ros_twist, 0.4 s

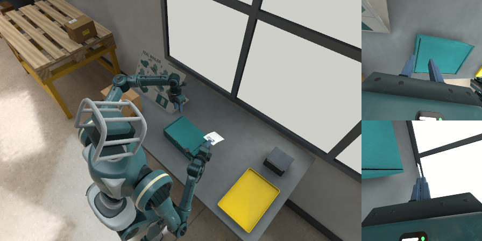R 472 -177 162, 93 32 -18, 19 0 98, 0. L 519 110 177, -2 -17 -99, -9 -98 17, 35. Base. Camera -117 -547 1234, 43 43 -79, 70 -71 -1

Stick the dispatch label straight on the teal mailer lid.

right_twist: {linear: {x: -0.055, y: 0.231, z: -0.025}, angular: {x: 0.00, y: 0.00, z: -0.01}}
right_gripper: {position: 0.000}
left_twist: {linear: {x: 0.000, y: 0.000, z: 0.000}, angular: {x: 0.00, y: 0.00, z: 0.00}}
left_gripper: {position: 0.035}
cmd_vel: {linear: {x: 0.000, y: 0.000}, angular: {z: 0.000}}
